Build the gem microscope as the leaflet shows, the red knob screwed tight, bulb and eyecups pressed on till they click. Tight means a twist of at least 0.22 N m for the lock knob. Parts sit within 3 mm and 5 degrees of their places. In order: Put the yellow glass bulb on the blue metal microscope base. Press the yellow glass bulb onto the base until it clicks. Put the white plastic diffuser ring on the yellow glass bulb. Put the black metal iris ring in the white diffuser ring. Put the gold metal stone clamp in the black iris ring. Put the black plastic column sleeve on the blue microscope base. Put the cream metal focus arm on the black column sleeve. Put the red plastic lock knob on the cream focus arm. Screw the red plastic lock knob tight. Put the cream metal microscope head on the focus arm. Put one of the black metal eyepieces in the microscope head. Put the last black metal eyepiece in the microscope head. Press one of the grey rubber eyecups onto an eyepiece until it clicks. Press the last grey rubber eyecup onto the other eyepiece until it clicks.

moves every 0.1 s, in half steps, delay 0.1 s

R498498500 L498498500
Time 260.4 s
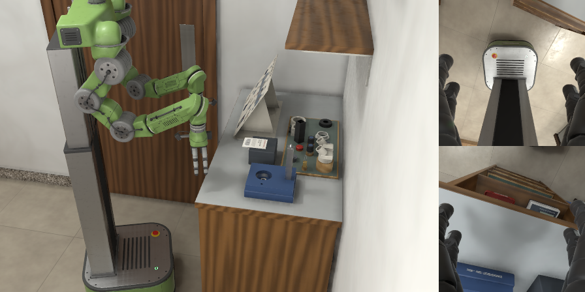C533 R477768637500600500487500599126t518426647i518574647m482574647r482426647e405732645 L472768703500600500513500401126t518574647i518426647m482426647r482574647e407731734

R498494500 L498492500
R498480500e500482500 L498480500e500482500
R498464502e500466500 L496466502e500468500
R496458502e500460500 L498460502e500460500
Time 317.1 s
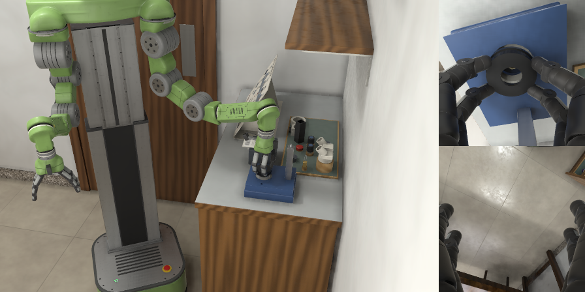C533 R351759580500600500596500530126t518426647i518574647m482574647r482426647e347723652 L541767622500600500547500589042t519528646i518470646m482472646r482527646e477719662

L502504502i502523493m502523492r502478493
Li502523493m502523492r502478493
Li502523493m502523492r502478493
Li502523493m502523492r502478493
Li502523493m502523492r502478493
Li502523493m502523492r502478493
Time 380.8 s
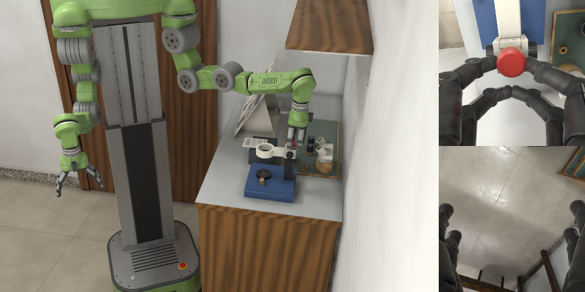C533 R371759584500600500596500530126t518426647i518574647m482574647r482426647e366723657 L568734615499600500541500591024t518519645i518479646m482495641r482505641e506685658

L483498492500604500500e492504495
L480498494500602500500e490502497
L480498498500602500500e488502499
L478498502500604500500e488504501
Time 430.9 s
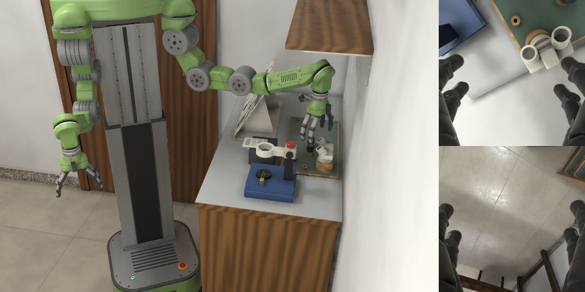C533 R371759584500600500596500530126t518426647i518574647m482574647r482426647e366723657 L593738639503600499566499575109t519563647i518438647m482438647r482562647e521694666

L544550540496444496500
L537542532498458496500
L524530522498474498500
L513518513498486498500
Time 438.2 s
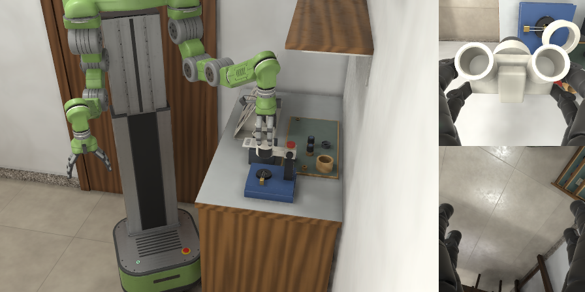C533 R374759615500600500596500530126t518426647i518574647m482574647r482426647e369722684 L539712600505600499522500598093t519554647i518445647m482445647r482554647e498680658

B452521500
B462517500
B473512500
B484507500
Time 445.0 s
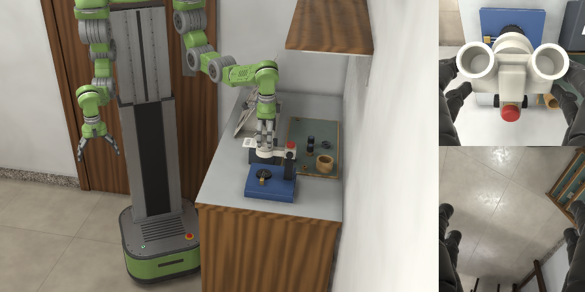C533 R377759638500600500596500529126t518426647i518574647m482574647r482426647e372722711 L541730622504600499522500598098t519557647i518443647m482443647r482557647e500689686

Lt500503500i500497500m500497500r500503500
hold
L500498502t500503500i500499500m500499500r500502500
L500488502t500501500r500500499
L498476504
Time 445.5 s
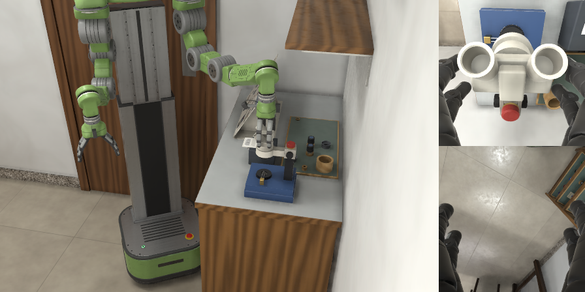C533 R377759638500600500596500529126t518426647i518574647m482574647r482426647e372722711 L541729622504600499522500598104t519560647i518440647m482440647r482560647e500689686

R498498502 L498466504i500500499m500500499
L498462504r500501500
L498474502
Lm500499500
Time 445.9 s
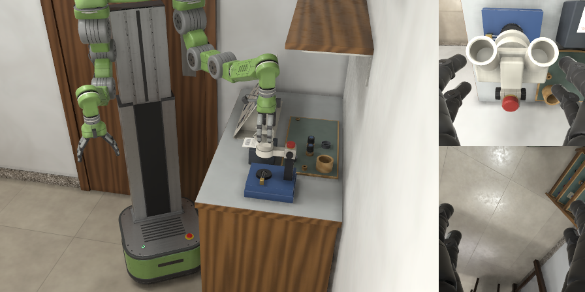C533 R377759638500600500596500529126t518426647i518574647m482574647r482426647e372722711 L541723622504600499522500598104t519561647i518441647m482441647r482559646e501685685

hold
hold
hold
hold
L498502504
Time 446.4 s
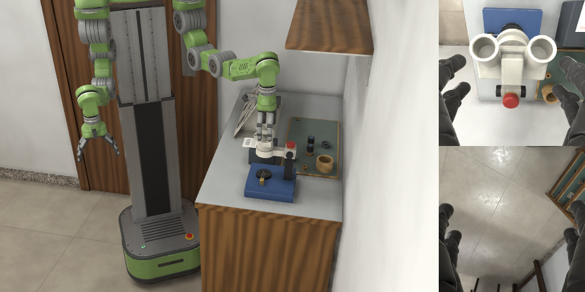C533 R377759638500600500596500529126t518426647i518574647m482574647r482426647e372722711 L541722621504600499522500598104t519561647i518441646m482440647r482560647e501684685

hold
L500500502
hold
hold
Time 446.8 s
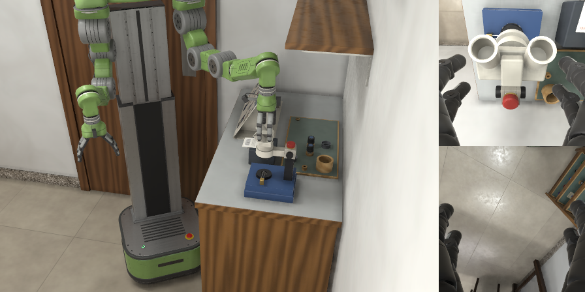C533 R376759638500600500596500529126t518426647i518574647m482574647r482426647e372722711 L541723622504600499522500598104t519561647i518441646m482440647r482560647e501684685

L511494507t500498499i500502500m500501500r500498500
L527488515500498500500t500492499i500508500m500507500r500493500
L551482531500494500500t500488500i500512500m500512500r500488500
L574482549500492500500t500490500i500513500m500512500r500488500
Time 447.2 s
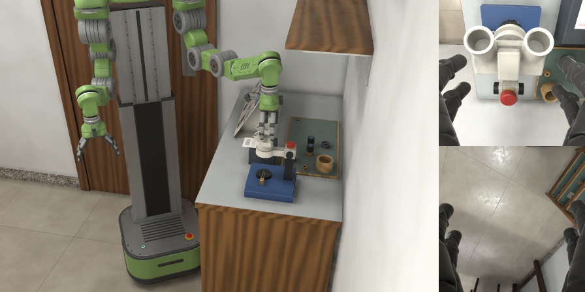C533 R376759638500600500596500529126t518426647i518574647m482574647r482426647e372722711 L544722623504600499521500598099t519558646i518443646m482441647r482558647e503683685

L584490566500490500500t500493500i500513500m500512500r500488500
L585500578500488500500t500496500i500512500m500512500r500488500
L580512586500486500500t500496500i500512500m500512500r500488500
L572522589500486500500t500494500i500512500m500512500r500488500
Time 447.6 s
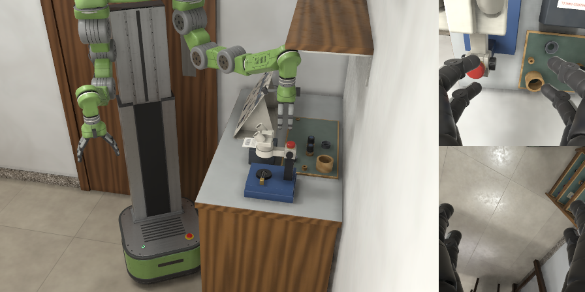C533 R377759638500600500596500529126t518426647i518574647m482574647r482426647e372722711 L562720636503600500514500599073t519547647i518458646m482456647r482544647e511681691

L566530593500486500500t500492500i500511500m500512500r500488500
L562534592500484500500t500490500i500505500m500505500r500495500
L558542592500482500500t500488500i500504500m500505500r500495500e524524544
L555548594500482500500t500492500i500501500m500501500r500499500
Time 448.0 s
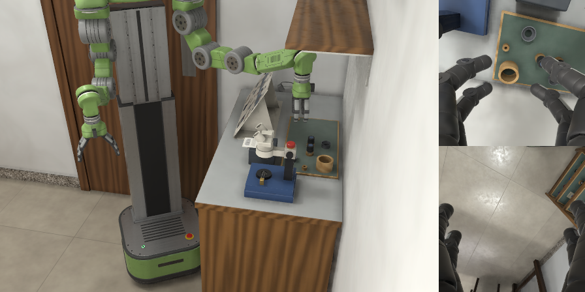C533 R377759638500600500596500529126t518426647i518574647m482574647r482426647e372722711 L578726655502600499502501600052t519539647i518470647m482469647r482531647e518687701

L551552593500482500500t500493499i500514497m500515497r500485497
L550554591502484500500t500498500i500501500m500502500r500498500
L550556591502484500500t500495499i500506499m500506499r500494499
L548558589500484500500t500498500i500495501m500495501r500505501
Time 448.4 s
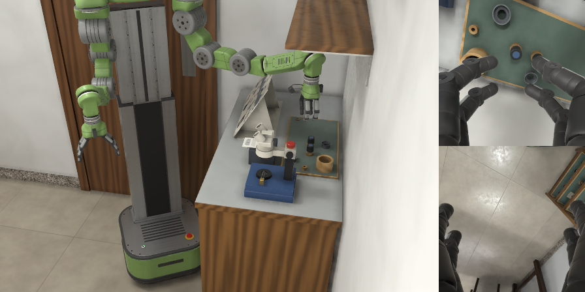C533 R377759638500600500596500529126t518426647i518574647m482574647r482426647e372722711 L590738675501600500489500599035t519529646i518478645m482477645r482523645e523693711

L548560587500484500500
L548562587500486500500i500496501
L546560583500488498500
L545560579500488498500
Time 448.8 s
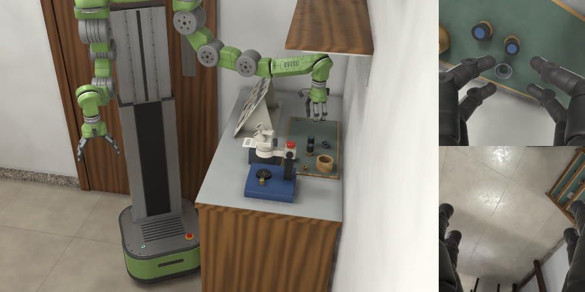C533 R377759638500600500596500529126t518426647i518574647m482574647r482426647e372722710 L602752695500600500477500597038t519527646i518474646m482473646r482527646e530698720

L538552566500490498500
L529542551500494498500
L519528534
L510514517500498498500
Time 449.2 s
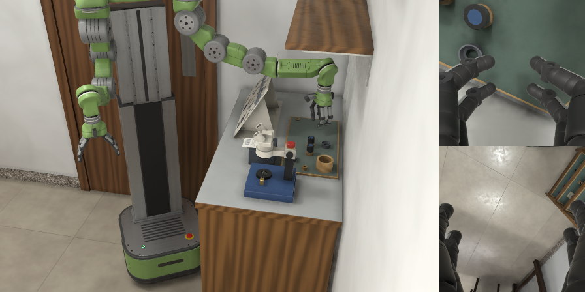C533 R377759638500600500596500529126t518426647i518574647m482574647r482426647e372722710 L611764709499600500470499595038t519527646i518473647m482472646r482527646e536697726

L503504508
hold
hold
hold
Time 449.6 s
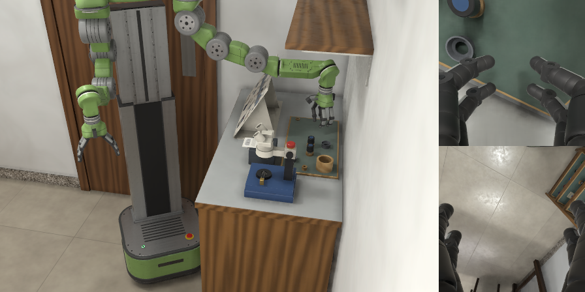C533 R377759638500600500596500529126t518426647i518574647m482574647r482426647e372722710 L613767712500600500469499595038t519527646i518473647m482472646r482527646e537696727

hold
L498498500
hold
L496496500
hold
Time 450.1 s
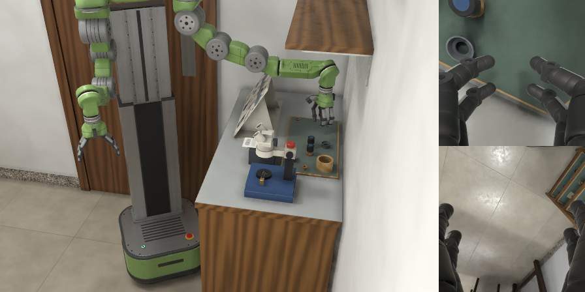C533 R377759638500600500596500529126t518426647i518574647m482574647r482426647e372722710 L613767711500600501469499595038t519527646i518473647m482472646r482527646e538696727

hold
hold
B503497500
B513489500
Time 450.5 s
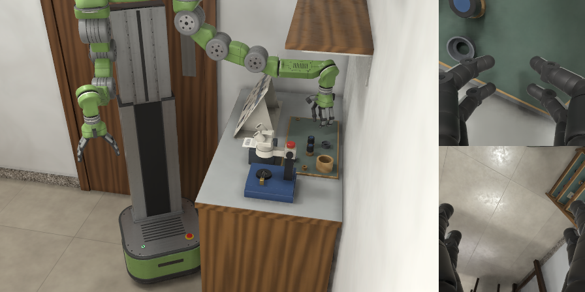C533 R377759638500600500596500529126t518426647i518574647m482574647r482426647e372722710 L613767711500600500469500595038t519527646i518473647m482472646r482527646e537696727

B524479500
B531473500
B531474500
B524480499
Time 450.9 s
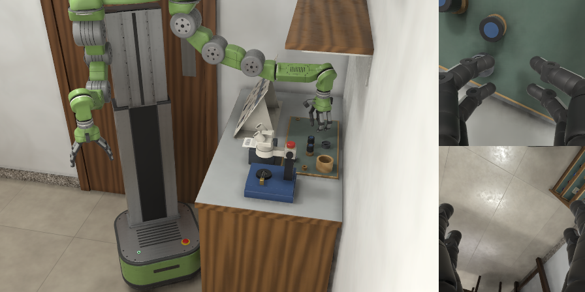C533 R370759623500600500596500529126t518426647i518574647m482574647r482426647e366722695 L606766696500600500469500595038t519527646i518473647m482472646r482527646e530697712

B511490499
hold
hold
hold
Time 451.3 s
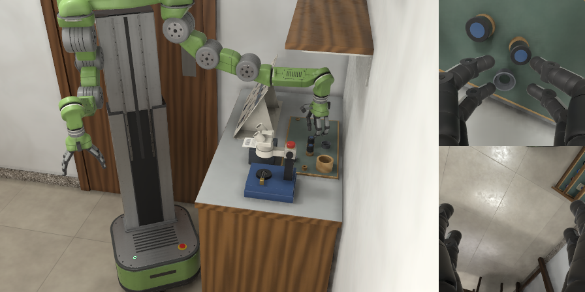C533 R368759619500600501596500529126t518426647i518574647m482574647r482426647e364722693 L604766692500600501470499595038t519527646i518473647m482472646r482527646e529697709

hold
hold
hold
hold
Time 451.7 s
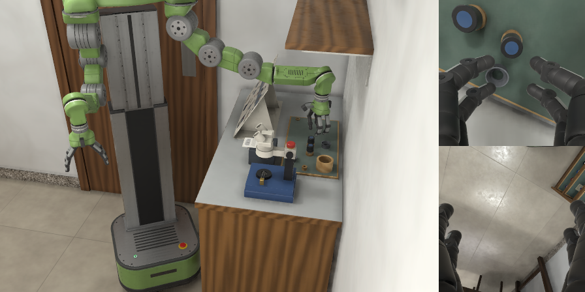C533 R369758620500600500596500529126t518426647i518574647m482574647r482426647e364722692 L605767693500600500470500595038t519527646i518473647m482472646r482527646e529696709

hold
L501500512
R501496508 L499500510e502514500
L495510508e500520502
